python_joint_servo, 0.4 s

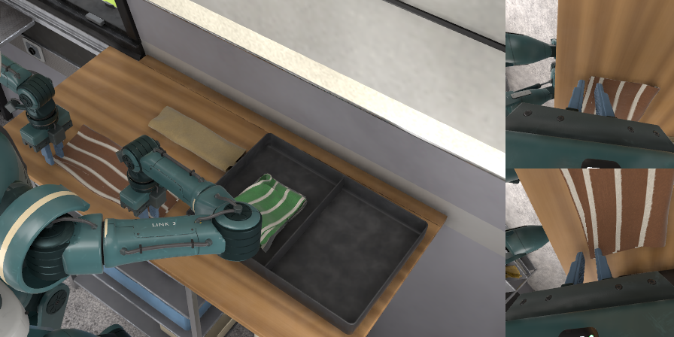R joints 82 46 -100 127 78 -81 -8, 325 -149 24, -5 0 -100, 100 0 -5, 20. L joints 88 46 -108 128 79 -76 -7, 319 155 23, -4 0 -100, 100 0 -4, 20. Torso joints 379. Base. Camera -246 -869 1290, 50 38 -78, 60 -80 0
right.servo_j([1.424, 0.806, -1.751, 2.210, 1.367, -1.411, -0.144])
right.gripper.move(0.020)
left.servo_j([1.534, 0.810, -1.884, 2.238, 1.377, -1.328, -0.117])
left.gripper.move(0.020)
torso.move(0.379)
base.move(0.000, 0.000, 0.000)

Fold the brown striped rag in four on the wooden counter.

right.servo_j([1.416, 0.822, -1.755, 2.275, 1.347, -1.419, -0.094])
left.servo_j([1.525, 0.823, -1.889, 2.303, 1.351, -1.337, -0.062])
